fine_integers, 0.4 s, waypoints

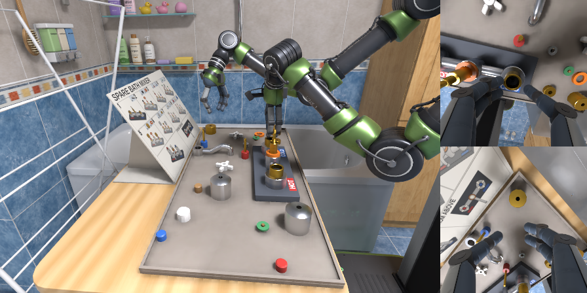R 691 -265 132, 0 0 -100, -67 -74 0, 35, tips 0 -27 145, 12 26 147, -12 26 147. L 493 -100 112, 0 0 -100, 14 -99 0, 33, tips 0 25 146, 12 -25 146, -12 -24 147. Base. Camera 567 650 406, 11 -90 -43, -99 -11 -3
69144,-26487,13159,-29304,11313,52,3530,0,-2683,14548,1152,2556,14679,-1151,2557,14679,49294,-9980,11160,-31293,-2184,-8,3278,0,2534,14567,1152,-2460,14641,-1152,-2448,14654,0,0,0

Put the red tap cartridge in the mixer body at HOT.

69155,-26484,13151,-29308,11315,50,3572,0,-2689,14578,1152,2592,14687,-1152,2592,14687,50460,-9907,13241,-31332,-1203,7,5382,0,3634,14567,1151,-3460,14641,-1152,-3448,14654,6,-17,-3
